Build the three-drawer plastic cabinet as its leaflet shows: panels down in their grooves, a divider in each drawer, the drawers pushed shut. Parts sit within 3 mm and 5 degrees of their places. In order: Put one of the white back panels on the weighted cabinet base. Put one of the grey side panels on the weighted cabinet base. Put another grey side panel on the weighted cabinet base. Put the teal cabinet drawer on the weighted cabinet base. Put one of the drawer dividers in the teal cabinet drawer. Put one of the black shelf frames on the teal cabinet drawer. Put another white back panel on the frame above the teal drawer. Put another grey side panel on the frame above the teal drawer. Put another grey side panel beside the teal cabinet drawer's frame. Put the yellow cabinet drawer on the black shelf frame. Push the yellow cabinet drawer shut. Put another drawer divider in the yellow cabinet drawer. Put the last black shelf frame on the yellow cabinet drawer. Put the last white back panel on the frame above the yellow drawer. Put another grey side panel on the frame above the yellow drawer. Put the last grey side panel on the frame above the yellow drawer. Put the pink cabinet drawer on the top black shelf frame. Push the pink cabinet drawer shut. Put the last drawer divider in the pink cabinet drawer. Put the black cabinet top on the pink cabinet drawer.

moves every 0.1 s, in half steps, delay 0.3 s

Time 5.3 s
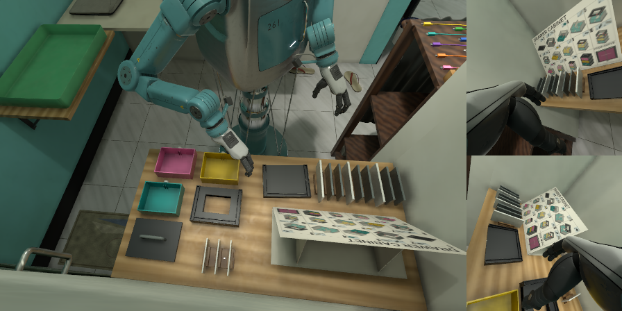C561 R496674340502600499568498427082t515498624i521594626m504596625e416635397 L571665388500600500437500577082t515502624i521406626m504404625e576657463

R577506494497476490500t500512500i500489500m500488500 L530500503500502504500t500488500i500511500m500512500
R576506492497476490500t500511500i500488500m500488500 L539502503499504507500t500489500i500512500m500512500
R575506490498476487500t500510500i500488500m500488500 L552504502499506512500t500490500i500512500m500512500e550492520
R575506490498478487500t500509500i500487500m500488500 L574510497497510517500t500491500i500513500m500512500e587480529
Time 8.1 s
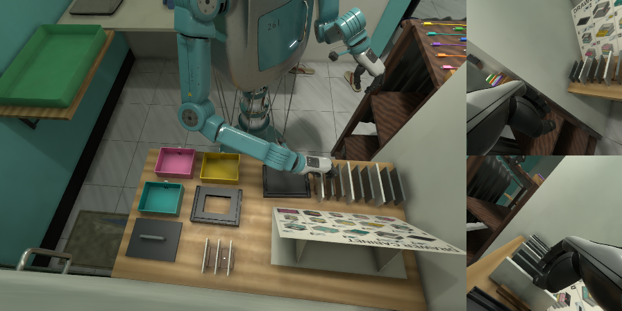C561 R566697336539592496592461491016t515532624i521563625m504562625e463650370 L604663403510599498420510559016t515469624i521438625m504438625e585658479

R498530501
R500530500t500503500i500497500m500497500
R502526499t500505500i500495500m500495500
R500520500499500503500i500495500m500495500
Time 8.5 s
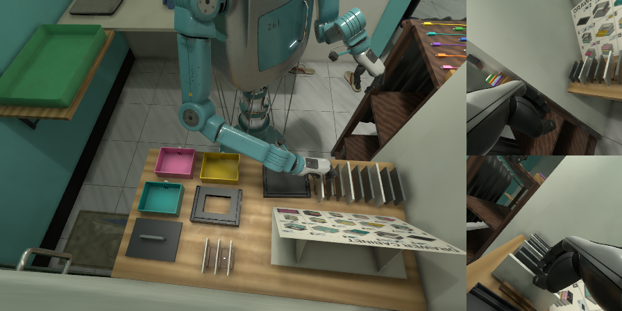C561 R566700336539592496591460491016t515532624i521563625m504562625e463650370 L604663403510599498420510559016t515469624i521438625m504438625e585658479

R496512502501500511500t500505500i500495500m500494500
R496504502501500521500t500504500i500495500m500494500
R496500500501500526500t500499500i500494500m500499500
R495500498503500525500t500503499i500498499m500498499
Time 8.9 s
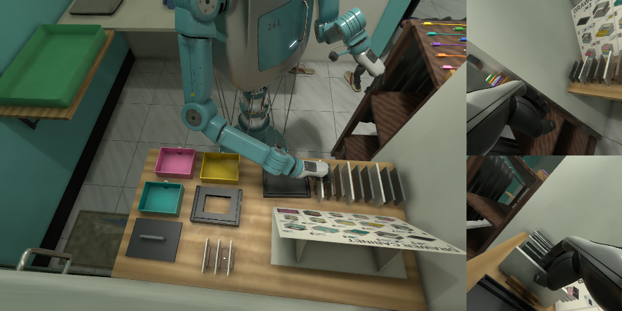C561 R566705336538592496592462491007t515536624i521558626m504558626e465651371 L604663403510599498420510559016t515469624i521438625m504438625e585658479

R496500500502500514500t501510497i500496498m500497498
Rt501517494i499493496m500495497
R498500501t502517494i499491496m500494497
Ri499490496
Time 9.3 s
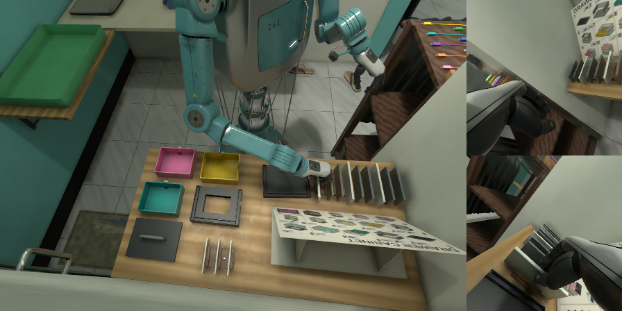C561 R564705336522597498597478491005t515536625i521555626m504555626e467650369 L604663403510599498420510559016t515469624i521438625m504438625e585658479

Rm501493497
R497490499
R494474501
R489462501501506502500
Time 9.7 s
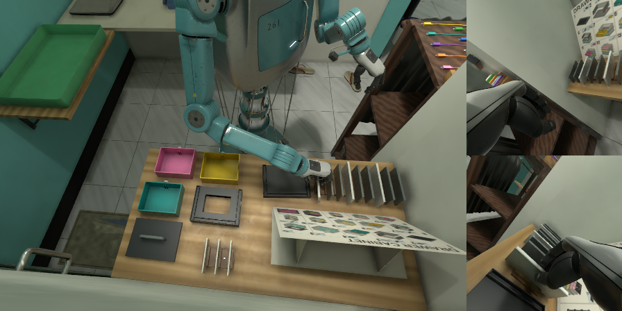C561 R564705336522598498597478491002t515538624i521555625m504555625e467650369 L604663403510599498420510559016t515469624i521438625m504438625e585658479

R486456498502514504500
R485460496504522503500
R483472493505528502500
R482484491507532501500
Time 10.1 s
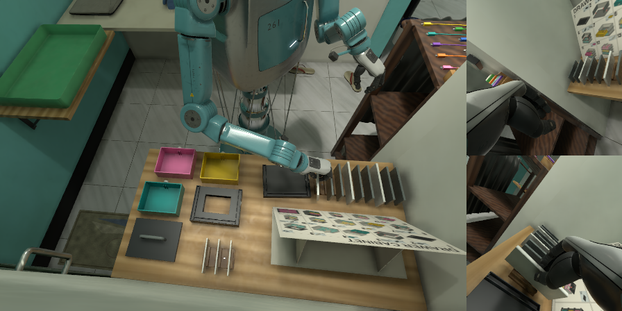C561 R562700336521598498597479488002t516538624i521555625m505555625e465649368 L604663403510599498420510559016t515469624i521438625m504438625e585658479

R481492489508534503500
R483496488506534504500
R483500488506534504500
R482502491506534504500
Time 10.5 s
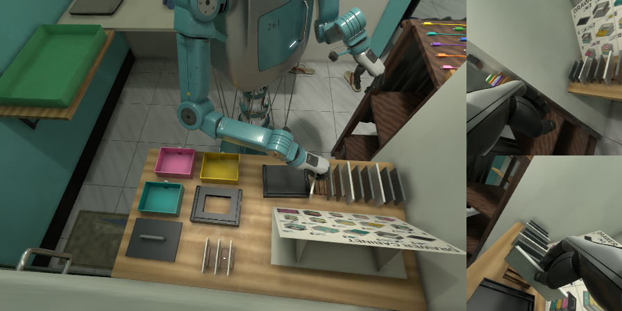C561 R558694335519598498592481467002t516538624i521555625m505554625e462651372 L604663403510599498420510559016t515469624i521438625m504438625e585658479

R483502493504536505500
R483502493504536503500
R481502493504536503500
R481500493504536505500
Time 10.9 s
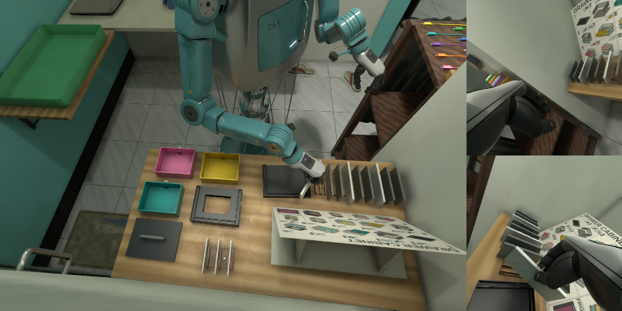C561 R554694333516599498582486444002t516538624i521555625m505554625e462655379 L604663403510599498420510559016t515469624i521438625m504438625e585658479

R482500495504534505500
R484498494503534505500e518508524
R481498493503536505500e510504511
R479496493502536504500t501516494m500495498e504502500
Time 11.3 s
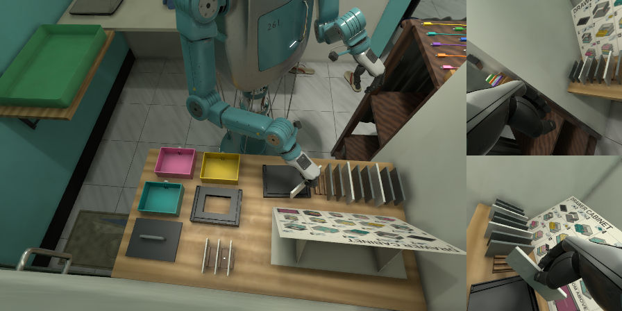C561 R550694331513599498564490424002t516538624i521555625m505554625e466658387 L604663403510599498420510559016t515469624i521438625m504438625e585658479

R478494491504534503500e502500495
R477494489504534503500e507500497
R474494488504536505500e510498497
R474496488504536505500e507498492
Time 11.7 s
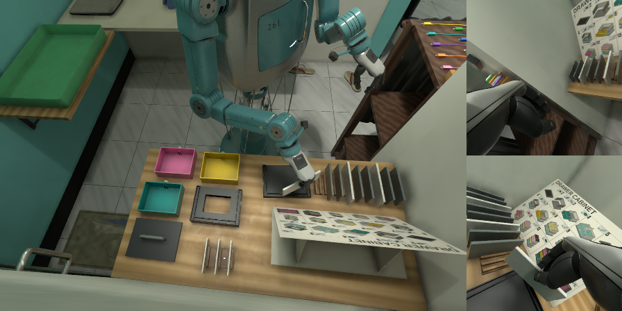C561 R546694330509599497543493410002t516538624i521555625m505555625e468659390 L604664403510599498420510559016t515469624i521438625m504438625e585658479

R474498488504534503500e507498492
R476508487504532503500e508498494
R480518490504528503500e505498491
R486526494504522503500e502498490
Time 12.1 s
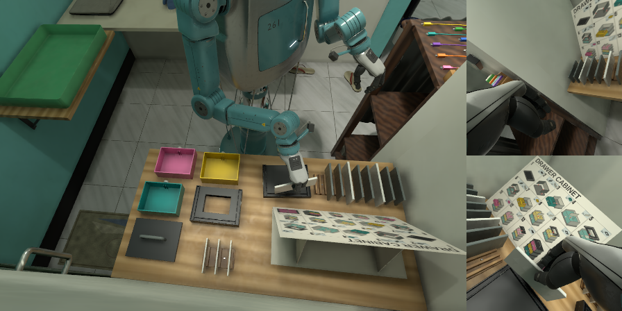C561 R541693327507600498518497402002t516538624i521555625m504555626e470659389 L604663403510599498420510559016t515469624i521438625m504438625e585658479

R492530497501516502500e503500496
R497522499e505500502
R500512500500502500500
hold
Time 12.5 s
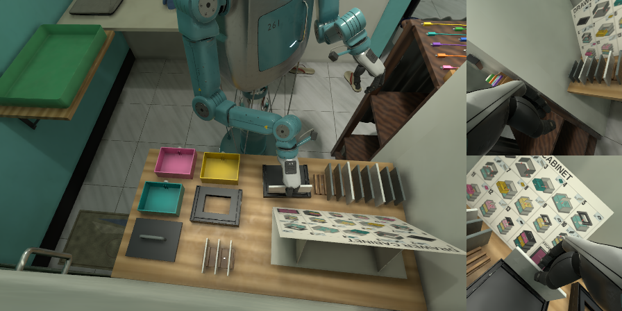C561 R537697325505600499499499400002t516538624i521555625m504555626e471658387 L604664403510599498420510559016t515469624i521438625m504438625e585659479

hold
hold
hold
R502502499499498503500
R502504499494496505500
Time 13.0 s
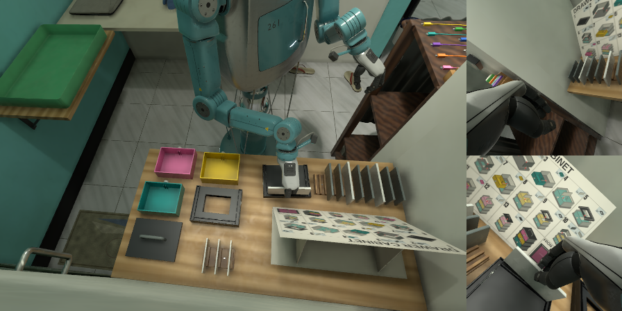C561 R536699325505600499497499400002t516538624i521555625m504555626e471658387 L604663403510599498420510559016t515469624i521438625m504438625e585658479

R502508499494496505500
R500512500
R498510501
R496506500
R496504500
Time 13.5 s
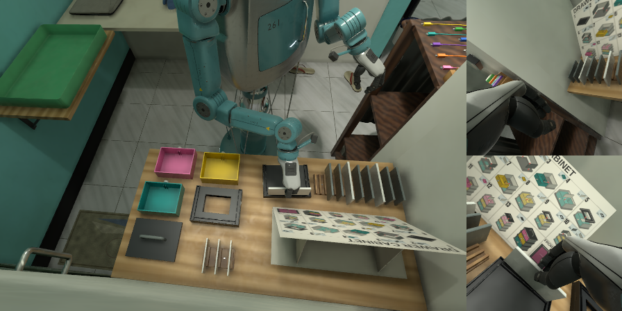C561 R537700325502600496499496400002t516538624i521555625m504555626e471658387 L604663403510599498420510559016t515469624i521438625m504438625e585658479

R500504500500500504500
R504506500499500507500
R506508499499500507500
R504508500501500506500
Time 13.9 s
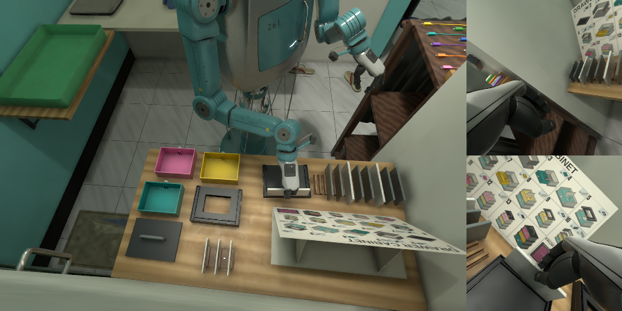C561 R536702325502600496499496400002t516538624i521555625m504555626e471658388 L604663403510599498420510559016t515469624i521438625m504438625e585658479

R503506501
R501506502
R500506500
hold
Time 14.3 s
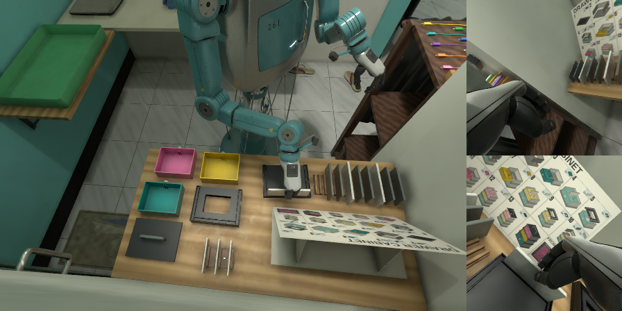C561 R537703325497600496500496400002t516538624i521555625m504555626e474658387 L604663403510599498420510559016t515469624i521438625m504438625e585658479

hold
R500500500
hold
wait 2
R500500500
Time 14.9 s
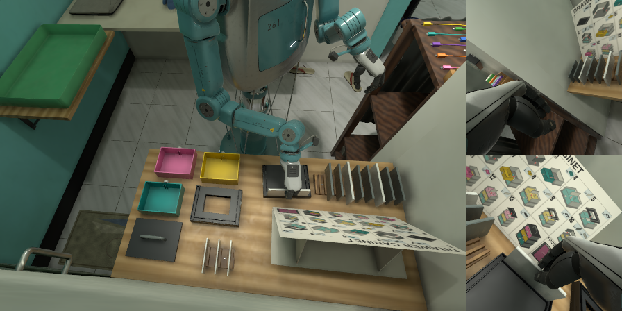C561 R537703325496600496500496400002t515538624i521555625m504555626e474658387 L604663403510599498420510559016t515469624i521438625m504438625e585658479

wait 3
Rt500512496i500493498m500496498
R500504500t500504499i500498499m500498499
R500506500t500499500i500501500m500501500e493498490
Rt500499500m500501500
R500506500t500498500i500502500m500502500
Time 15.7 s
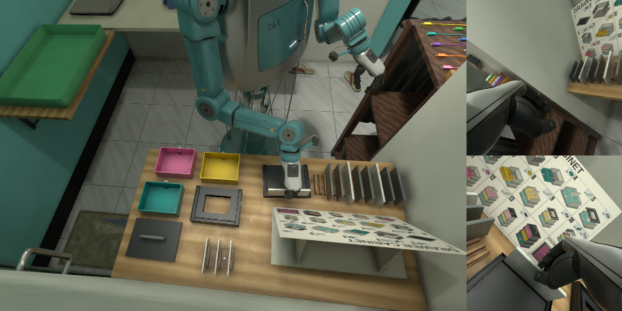C561 R537703325496600496500496400002t515538624i521555625m504555626e474658387 L604663403510599498420510559016t515469624i521438625m504438625e585658479

Rt500498500i500502500m500503500
Rt500495500i500506500m500506500
Ri500505500
Rt500497500
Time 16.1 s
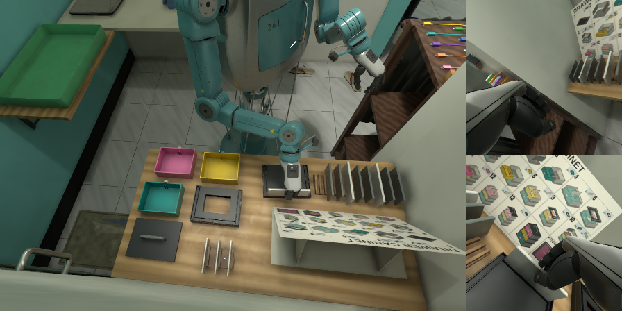C561 R537704325496600496499496400006t515536624i521557625m504557626e473658386 L604663403510599498420510559016t515469624i521438625m504438625e585659479

hold
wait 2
R500488500
R500474500
R500466500
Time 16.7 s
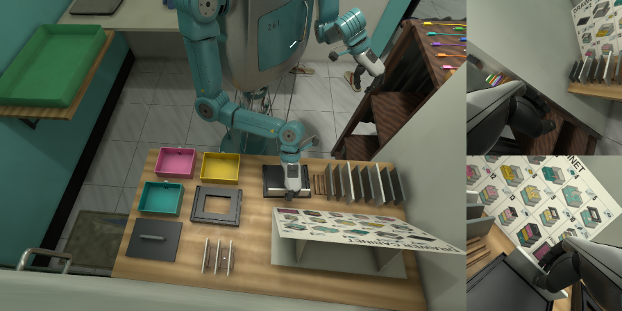C561 R537704325496600496500496400016t515531624i521562625m504562626e473658386 L604663403510599498420510559016t515469624i521438625m504438625e585659479

R500462500
R497446499
R500430500500498500500
R504426500500488500500
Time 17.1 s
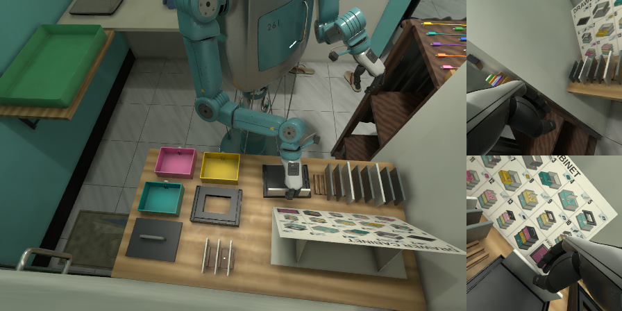C561 R537699325497600496500496400016t515531624i521562625m504562626e473658385 L604663403510599498420510559016t515469624i521438625m504438625e585659479

R509430500499478498500e493488472
R514444502501470497500
R520456504504466498500
R523466502504464498500
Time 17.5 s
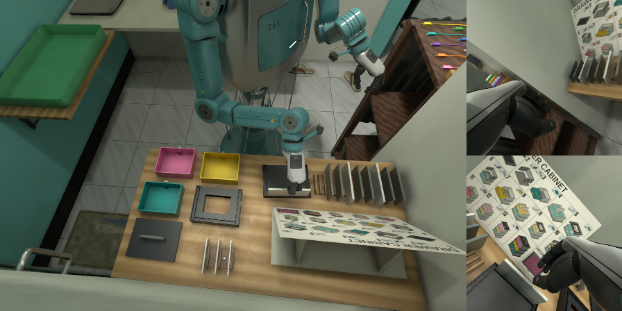C561 R537686325497600496503496400016t515531624i521562625m504562626e474657383 L604663403510599498420510559016t515469624i521438625m504438625e585659479

R522474500503464496500
R522480500502464495500
R521484499504462494500 L500500500
R519488498504462494500
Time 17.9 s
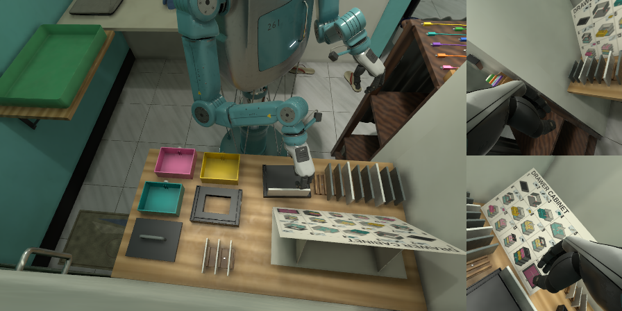C561 R541676326499600497527497404016t515531624i521562625m504562626e471654377 L604663403510599498420510559016t515469624i521438625m504438625e585658479

R518492496503464492500
R518496496503464492500
R515500495502464490500
R516504497501464488500
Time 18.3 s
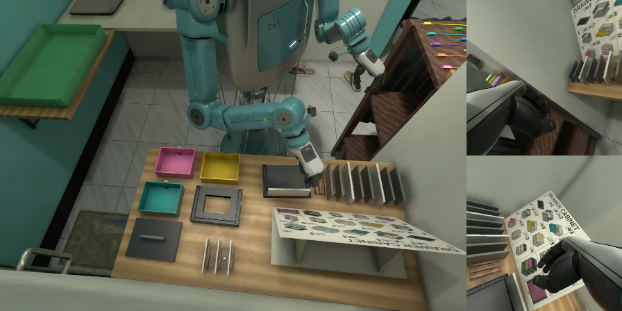C561 R546672326504600499552497414016t515531624i521562625m504562626e469652372 L604663403510599498420510559016t515469624i521438625m504438625e585658479

R516510497501466488500
R519512498500466487500
R520514499498466487500
R524518504496466487500
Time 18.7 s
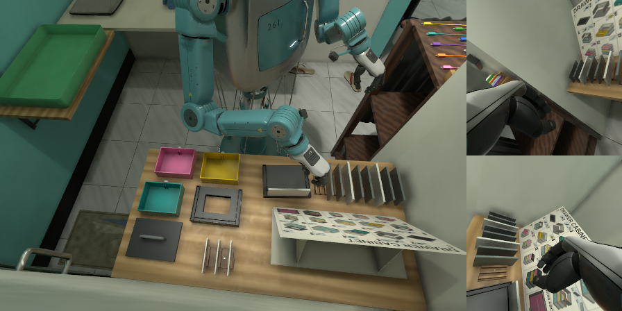C561 R550672325510599502572494431016t515531624i521562625m504562626e465650369 L604664403510599498420510559016t515469624i521438625m504438625e585658479

R531522509494468483500
R539526517491470482500
R547530524487470482500
R556538533482472482500
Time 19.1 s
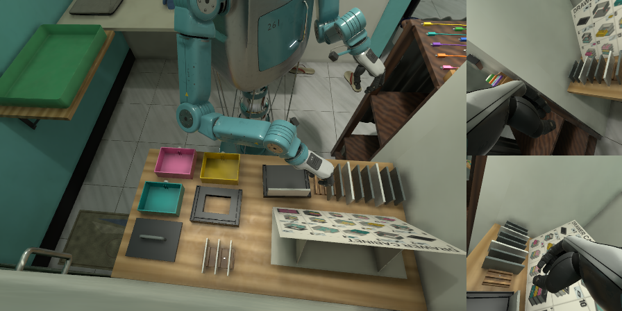C561 R554675325518598504586486451016t515531624i521562625m504562626e462648366 L604664403510599498420510559016t515469624i521438625m504438625e585658479

R558546538481474483500
R550558536483478484500
R540562527487480486500
R523556516491486491500
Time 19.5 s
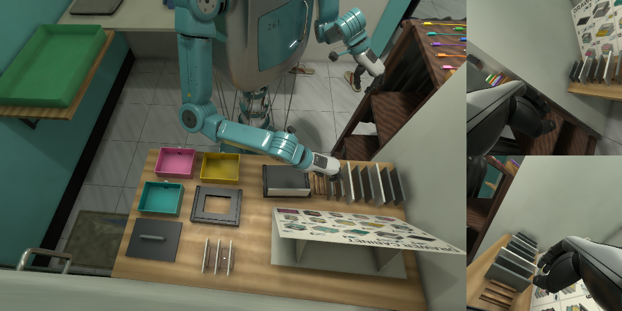C561 R565682330530595501592471473016t515531624i521562625m504562626e465649367 L604663403510599498420510559016t515469624i521438625m504438625e585658479

R510542506
R502522504497498499500
R501508502
hold
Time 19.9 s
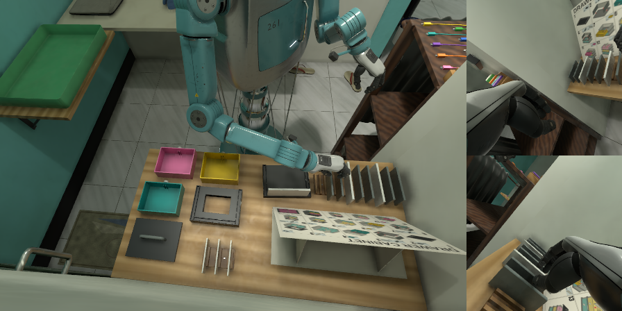C561 R574694335539592496591461489016t515531624i521562625m504562626e470650369 L604664403510599498420510559016t515469624i521438625m504438625e585658479

hold
hold
R498512501501498502500
R497524499
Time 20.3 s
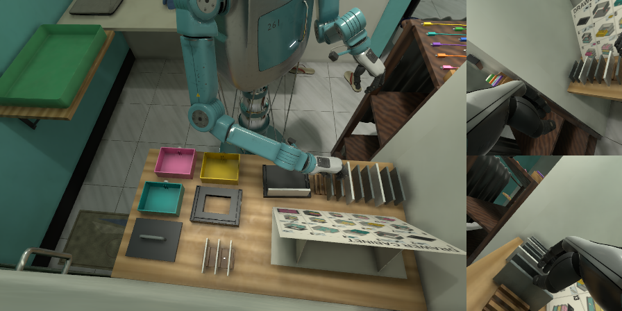C561 R574697335540592496591460491016t515531624i521562625m504562626e470651370 L604663403510599498420510559016t515469624i521438625m504438625e585658479

R497528499
R500528500t500504500i500498500m500496500
R500526500t500506500i500495500m500494500
R500522500t500506500
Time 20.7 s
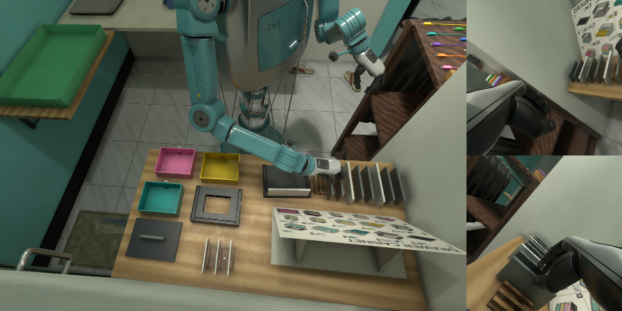C561 R574700335539592496592461491016t515531624i521562625m504562626e471650370 L604664403510599498420510559016t515469624i521438625m504438625e585658479

R498512501501500511500t500505500i500495500m500494499
R496504502501500521500i500495500
R494500501501500526500t500499500i500495500m500499500
R493500499502500523500t500503499i500499499m500499499
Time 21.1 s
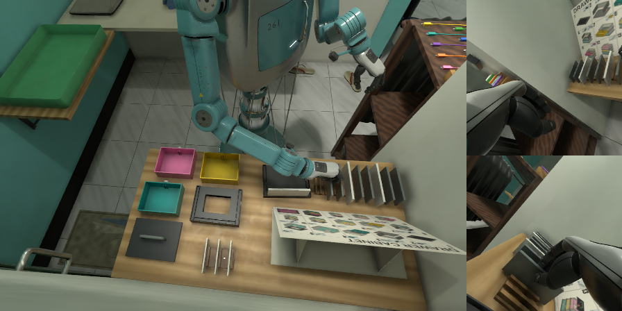C561 R574705336538592496592462491007t515536625i521558625m504557626e473651370 L604664403510599498420510559016t515469624i521438625m504438625e585658479

R496500500501500515500t501510497i499497498m500497499
R500500500501500506500t501516495i499494497m500495498
R500500500t502517493i499490496m500494497
Rt502516494
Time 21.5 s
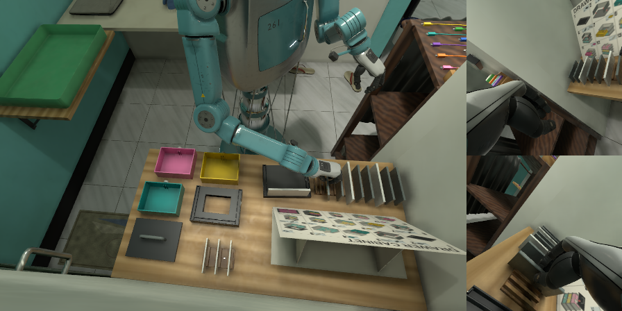C561 R572705336522597498597478491005t515536625i522556626m504556626e475649368 L604664403510599498420510559016t515469624i521438625m504438625e585658479

Rm501493497
R497490499
R494474501
R489464501502500504500
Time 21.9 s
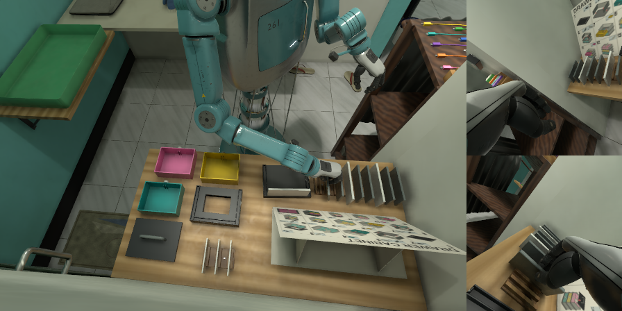C561 R572705336521598498597479491002t515539624i521555625m504556625e475649368 L604664403510599498420510559016t515469624i521438625m504438625e585658479

R486464502503498510500
R482472509504496513500
R476486518506494517500
R466494517508492521500
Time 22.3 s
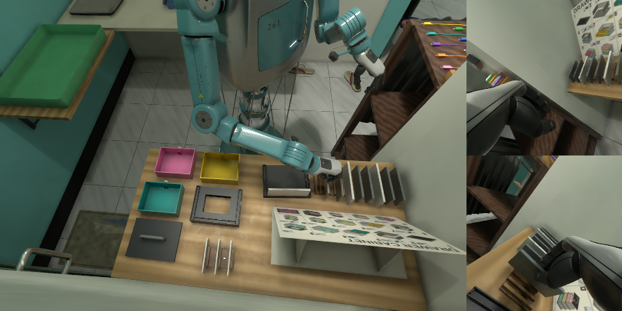C561 R570700336519598499598481491002t515538624i521555625m505555625e473649367 L604663403510599498420510559016t515469624i521438625m504438625e585658479

R460494510507492519500
R466498503505494515500
R479512499503496510500
R493516499
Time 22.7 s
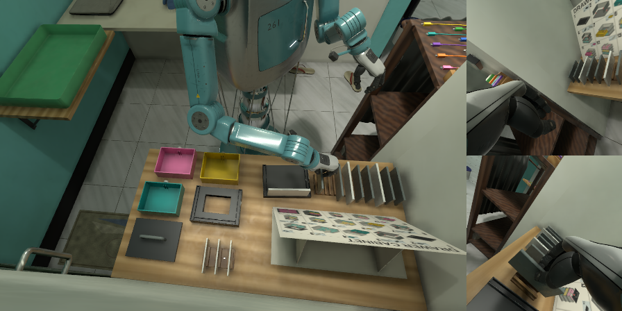C561 R564697339506600503600494495002t515538624i521555625m505555625e471647364 L604664403510599498420510559016t515469624i521438625m504438625e585658479

R498510501501498502500
R500504500
hold
hold
